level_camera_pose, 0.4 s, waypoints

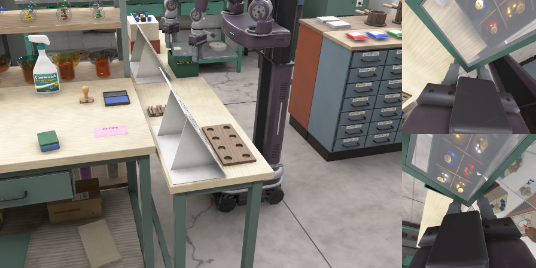R -151 714 2283, 0 100 1, -58 0 -82, 42. L 0 715 2071, 1 100 -2, 59 1 81, 42. Base. Camera 841, 1 49 87, 100 -2 0
R462679821500600501442500418042 L500679768501600498559501581042 B500500500

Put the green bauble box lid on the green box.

R458681829500600500451500413040 L501681783501600499550500587040
